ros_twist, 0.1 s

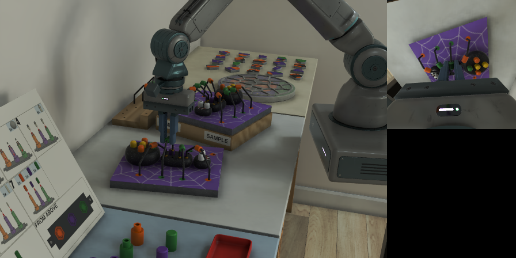R 563 215 909, -1 0 -100, 96 -26 -1, 12. Base. Camera 465 1450 1419, 3 -93 -36, -100 -5 5

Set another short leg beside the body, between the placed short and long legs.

twist: {linear: {x: 0.003, y: -0.001, z: -0.024}, angular: {x: 0.00, y: 0.00, z: 0.00}}
gripper: {position: 0.000}
cmd_vel: {linear: {x: 0.000, y: 0.000}, angular: {z: 0.00}}
